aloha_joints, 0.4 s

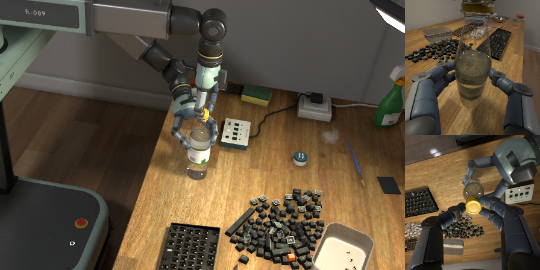R joints -5 90 151 0 -90 -76, 618 -124 220, 0 0 -100, 16 99 0, 21, tips 0 -19 145, 12 19 146, -12 19 146. L joints -11 60 117 91 -47 -24, 616 -118 113, 45 -83 -34, -88 -48 0, 51, tips 0 34 145, 12 -33 146, -12 -35 146. Torso joints 706. Camera 712 -1261 1027, -6 79 -61, 98 15 9
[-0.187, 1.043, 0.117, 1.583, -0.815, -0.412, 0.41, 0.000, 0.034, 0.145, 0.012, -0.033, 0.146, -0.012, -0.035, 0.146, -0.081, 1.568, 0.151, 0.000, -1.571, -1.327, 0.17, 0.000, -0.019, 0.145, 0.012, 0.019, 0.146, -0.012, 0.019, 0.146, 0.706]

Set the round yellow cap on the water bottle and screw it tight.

[-0.187, 1.043, 0.117, 1.583, -0.814, -0.411, 0.29, 0.000, 0.012, 0.139, 0.012, -0.015, 0.142, -0.012, -0.016, 0.142, -0.080, 1.566, 0.147, 0.001, -1.567, -0.302, 0.05, 0.000, 0.011, 0.129, 0.012, -0.005, 0.136, -0.012, -0.005, 0.136, 0.706]
